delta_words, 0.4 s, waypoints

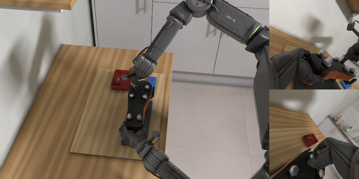R -1 966 1062, 1 100 -1, -28 1 96, 10, tips 13 23 105, 13 54 106, 6 37 55, -8 35 49, -19 34 44. L -1 1011 882, 14 26 96, 99 0 -15, 59, tips 13 -5 105, 17 -77 106, 3 -76 105, -10 -74 102, -23 -73 92. Base. Camera 1118, 0 68 73, 100 0 0

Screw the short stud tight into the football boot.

R right 1 down 1 ccw 57 open 6t500495500i500505500m500499504r500499504l501499504 L away 1 close 15t500469495i500516500m500510499r501506500l500499499 B500500500
